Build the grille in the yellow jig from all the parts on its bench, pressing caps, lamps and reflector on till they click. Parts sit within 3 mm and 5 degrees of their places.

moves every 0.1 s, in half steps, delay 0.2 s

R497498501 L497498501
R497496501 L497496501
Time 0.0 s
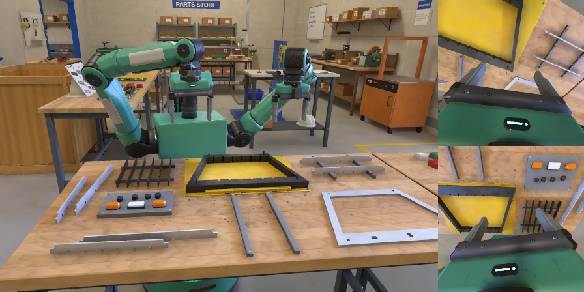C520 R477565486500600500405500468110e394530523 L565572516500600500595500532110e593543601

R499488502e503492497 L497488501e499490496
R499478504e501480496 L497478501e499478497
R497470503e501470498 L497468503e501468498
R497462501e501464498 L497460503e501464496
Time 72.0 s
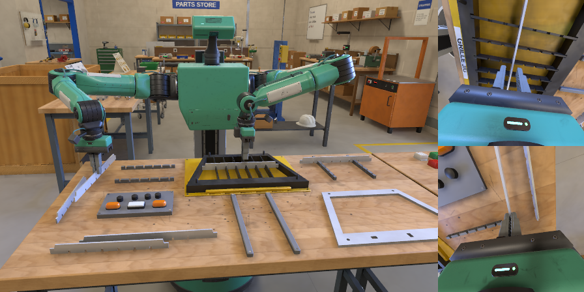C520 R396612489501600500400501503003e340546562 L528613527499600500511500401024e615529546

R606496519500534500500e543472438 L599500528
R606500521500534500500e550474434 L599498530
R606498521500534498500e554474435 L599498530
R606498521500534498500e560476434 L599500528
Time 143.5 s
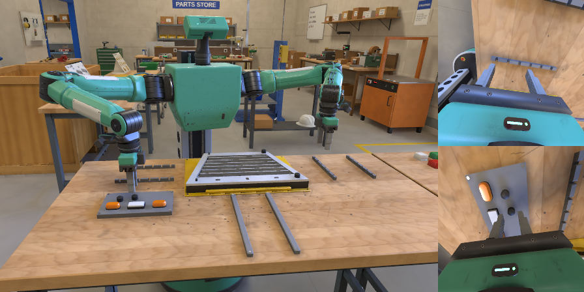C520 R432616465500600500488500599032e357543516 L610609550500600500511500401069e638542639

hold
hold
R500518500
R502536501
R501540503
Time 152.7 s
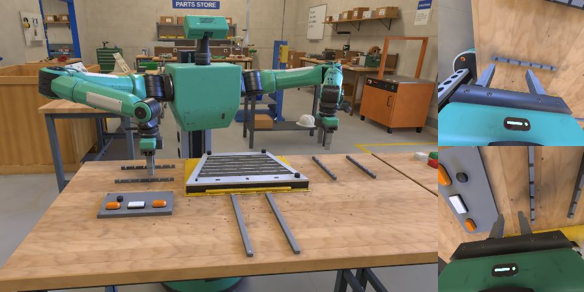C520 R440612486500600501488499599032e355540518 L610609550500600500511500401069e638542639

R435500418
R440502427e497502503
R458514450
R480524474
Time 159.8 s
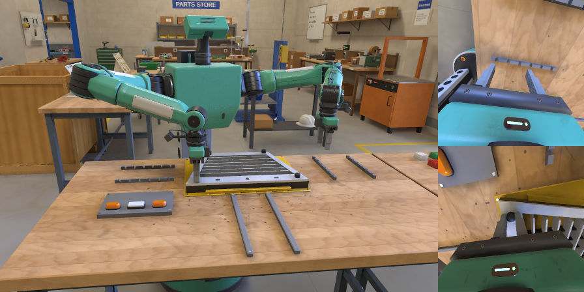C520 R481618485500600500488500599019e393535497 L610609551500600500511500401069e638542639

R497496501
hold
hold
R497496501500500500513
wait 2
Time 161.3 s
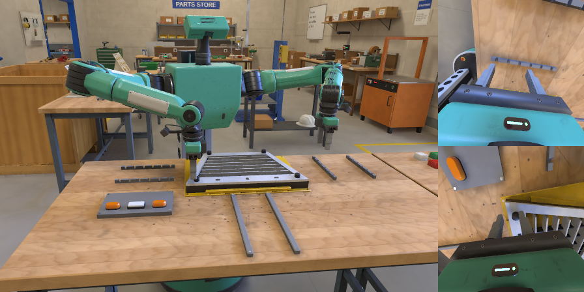C520 R477612481500600500488500599035e390533498 L611609551500600500511500401069e638542639

R433500428
R434500431
R438502435
R446504443
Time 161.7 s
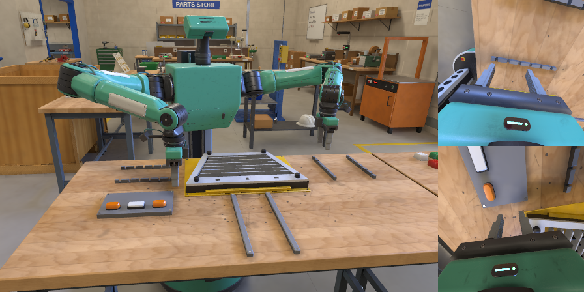C520 R464612466500600501488499599035e382535501 L610609550500600500511500401069e638542639

R464516463
R483524484
R493516495
R498504499
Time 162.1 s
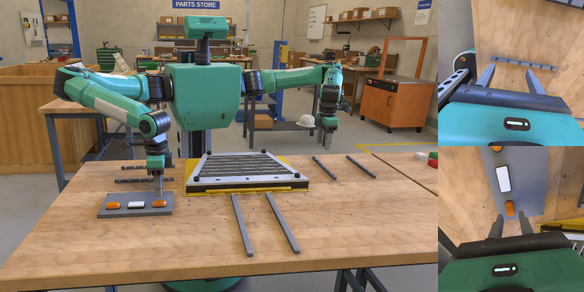C520 R454615456500600501488499599035e377539503 L610609550500600500511500401069e638542639

hold
hold
hold
hold
hold
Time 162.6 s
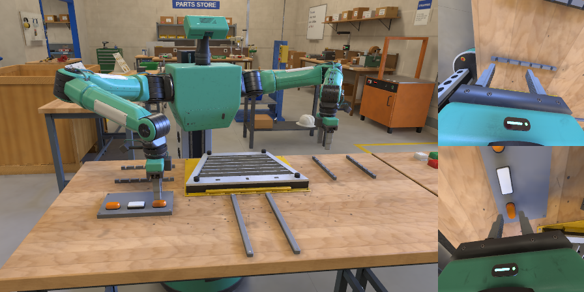C520 R454616455500600500488499599035e377540502 L610609550500600500511500401069e638542639

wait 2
R501510503498498499500
R501524503e509504495
R499528502500498500500
R499526502
R499524502
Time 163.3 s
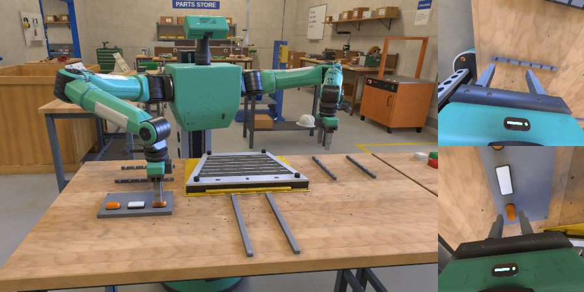C520 R454621455500600500487500599035e378540502 L610609550500600500511500401069e638542639

R499520502
R499510502
hold
hold
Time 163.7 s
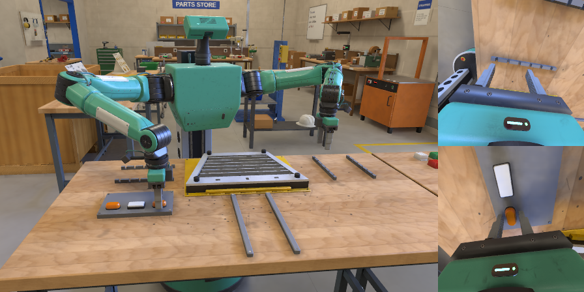C520 R454625455500600500487500599035e379542501 L610609550500600500511500401069e638542639

R499500502500500500475
hold
hold
R497498501
hold
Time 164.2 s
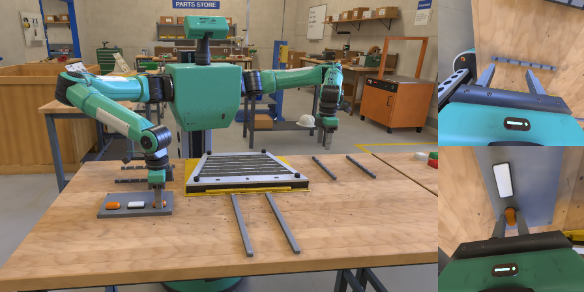C520 R454625455500600500487500599023e379542501 L610609550500600500511500401069e638542639

hold
hold
R499476502
R501452503
R510432507
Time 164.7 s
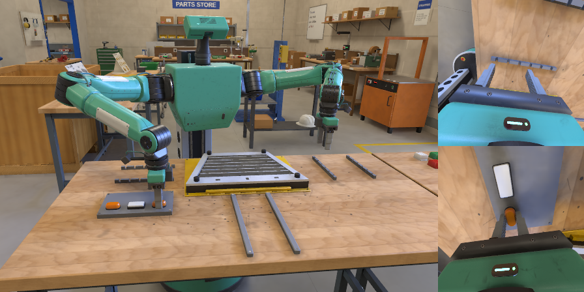C520 R454625455500600500487500599023e379542501 L610609550500600500511500401069e638542639

R525426513
R553446523e538472488
R577470533e556474480
R592488539e569484475
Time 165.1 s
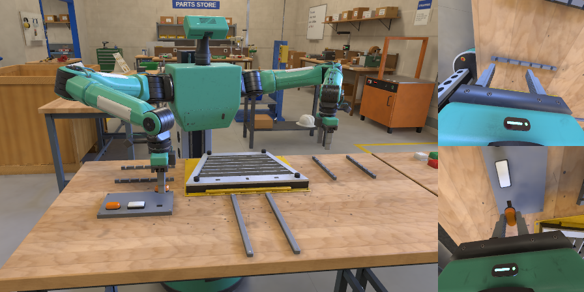C520 R458611457500600500487500599023e379538502 L610609551500600500511500401069e638542639

R596496540e574492475
R595500542e575494477
R593498542e578494481
R594498540e583494483
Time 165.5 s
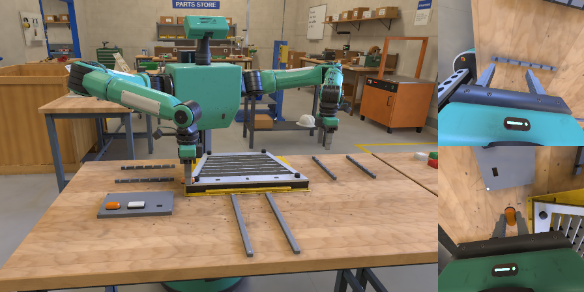C520 R478609465499600500487500599023e392533497 L611609550500600500511500401069e638542639

R592498539
R592498539
R594498540
R592498539
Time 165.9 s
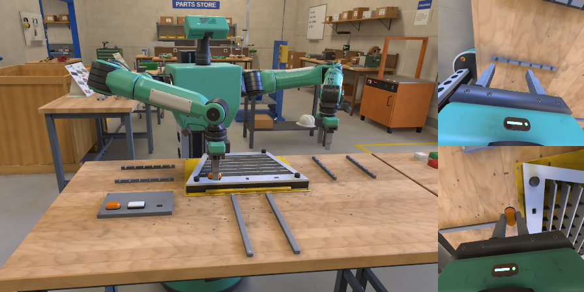C520 R500609473499600500487500599023e410532494 L611609551500600500511500401069e638542639

R593498542e592500502
R591500541499502497500e593500507
R592498539
R592498539
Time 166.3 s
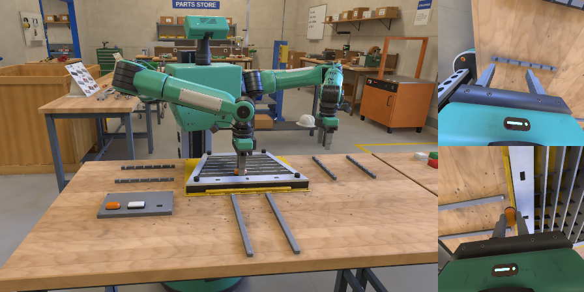C520 R521609481499600500487500599023e429532493 L611609551500600500511500401069e638542639

R592498539500500500500
R587500537
R575504534
R549516523
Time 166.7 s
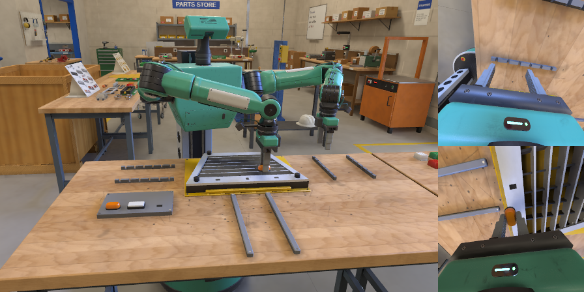C520 R542609489499600500488500599023e449533496 L611609551500600500511500401069e638542639

R523524512
R505518504
hold
hold
